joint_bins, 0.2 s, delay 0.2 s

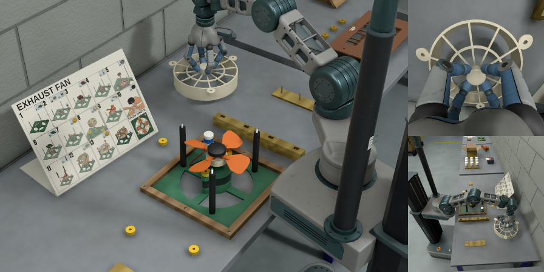R joints 37 -37 57 50 1 73 -66, 717 -105 891, 0 0 -100, 43 90 0, 34, tips 0 -27 156, 27 0 156, 0 26 156, -26 0 156. Torso joints 577. Base. Camera -609 1089 2024, 58 -52 -63, -67 -74 0

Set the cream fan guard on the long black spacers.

140 101 100 161 128 122 149 30 128 128 128 128 128 128 128 128 128 128 128 128 128 128 128 128
